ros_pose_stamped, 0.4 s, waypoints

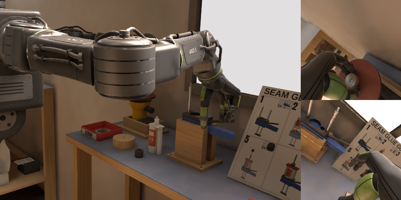R 458 -388 205, 1 0 -100, 99 12 1, 70, tips 15 4 125, 24 89 125, 6 90 126, -10 40 66, -22 39 60. L 599 152 163, 1 0 -100, -29 -96 0, 29, tips 15 -25 125, 24 -70 126, 7 -68 126, -10 -40 66, -21 -40 59. Base. Camera -193 -981 465, 58 78 -24, 81 -59 4
right_pose: {position: {x: 0.4581, y: -0.3880, z: 0.2050}, orientation: {x: 0.665, y: 0.747, z: 0.003, w: 0.002}}
right_gripper: {position: 0.0704}
right_thumb: {thumb_x: 0.0152, thumb_y: 0.0042, thumb_z: 0.1247}
right_index: {index_x: 0.0242, index_y: 0.0895, index_z: 0.1254}
right_middle: {middle_x: 0.0059, middle_y: 0.0897, middle_z: 0.1256}
right_ring: {ring_x: -0.0102, ring_y: 0.0405, ring_z: 0.0660}
right_little: {little_x: -0.0216, little_y: 0.0388, little_z: 0.0597}
left_pose: {position: {x: 0.5991, y: 0.1519, z: 0.1632}, orientation: {x: 0.989, y: -0.148, z: 0.003, w: 0.000}}
left_gripper: {position: 0.0295}
left_thumb: {thumb_x: 0.0153, thumb_y: -0.0247, thumb_z: 0.1247}
left_index: {index_x: 0.0239, index_y: -0.0698, index_z: 0.1257}
left_middle: {middle_x: 0.0067, middle_y: -0.0684, middle_z: 0.1257}
left_ring: {ring_x: -0.0099, ring_y: -0.0404, ring_z: 0.0661}
left_little: {little_x: -0.0212, little_y: -0.0395, little_z: 0.0591}
base: {forward: 0.0000, left: 0.0000, turn_left: 0.000}

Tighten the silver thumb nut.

right_pose: {position: {x: 0.4580, y: -0.3882, z: 0.2052}, orientation: {x: 0.665, y: 0.747, z: 0.003, w: 0.002}}
right_gripper: {position: 0.0707}
right_thumb: {thumb_x: 0.0152, thumb_y: 0.0043, thumb_z: 0.1247}
right_index: {index_x: 0.0241, index_y: 0.0900, index_z: 0.1254}
right_middle: {middle_x: 0.0058, middle_y: 0.0902, middle_z: 0.1256}
right_ring: {ring_x: -0.0103, ring_y: 0.0406, ring_z: 0.0653}
right_little: {little_x: -0.0213, little_y: 0.0388, little_z: 0.0597}
left_pose: {position: {x: 0.5978, y: 0.1524, z: 0.1638}, orientation: {x: 1.000, y: -0.017, z: 0.001, w: -0.003}}
left_gripper: {position: 0.0102}
left_thumb: {thumb_x: 0.0163, thumb_y: -0.0360, thumb_z: 0.1229}
left_index: {index_x: 0.0230, index_y: -0.0636, index_z: 0.1248}
left_middle: {middle_x: 0.0057, middle_y: -0.0619, middle_z: 0.1241}
left_ring: {ring_x: -0.0099, ring_y: -0.0404, ring_z: 0.0640}
left_little: {little_x: -0.0212, little_y: -0.0395, little_z: 0.0571}
